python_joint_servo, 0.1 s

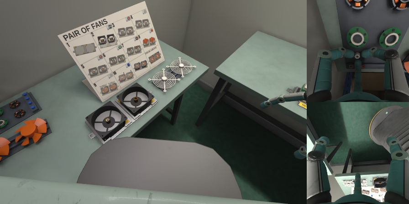R joints 110 80 -91 137 -117 125 91, 297 -355 196, 0 0 -100, -24 97 0, 142, tips 0 -82 147, 71 41 147, -71 41 147. L joints 75 87 -94 62 -107 87 -151, 318 725 14, 0 0 -100, -16 -99 0, 21, tips 0 19 132, 16 -9 133, -16 -9 133. Torso joints 319. Base. Camera 96 7 543, 57 5 -82, 8 -100 0
right.servo_j([1.925, 1.400, -1.586, 2.392, -2.051, 2.178, 1.586])
right.gripper.move(0.142)
right.move_thumb(0.000, -0.082, 0.147)
right.move_index(0.071, 0.041, 0.147)
right.move_middle(-0.071, 0.041, 0.147)
left.servo_j([1.310, 1.512, -1.635, 1.075, -1.869, 1.520, -2.630])
left.gripper.move(0.021)
left.move_thumb(0.000, 0.019, 0.132)
left.move_index(0.016, -0.009, 0.133)
left.move_middle(-0.016, -0.009, 0.133)
torso.move(0.319)
base.move(0.000, 0.000, 0.000)

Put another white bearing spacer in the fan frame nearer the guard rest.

left.gripper.move(0.012)
left.move_thumb(0.000, 0.014, 0.132)
left.move_index(0.012, -0.006, 0.133)
left.move_middle(-0.012, -0.007, 0.133)
